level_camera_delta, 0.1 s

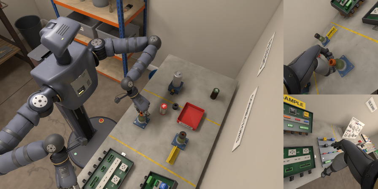R -276 904 195, 0 100 0, 35 0 -94, 96, tips 15 -12 123, 21 106 124, 4 106 125, -13 107 122, -28 104 102. L 3 1037 611, 7 100 5, -74 1 67, 28, tips 15 -25 124, 24 -67 125, 6 -67 125, -10 -43 56, -22 -41 51. Base. Camera 1141, 0 81 59, 100 0 0

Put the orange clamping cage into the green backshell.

R500500500 L501499500500500500506t500503500i500497500m500497500r500502506l500502505 B500500500
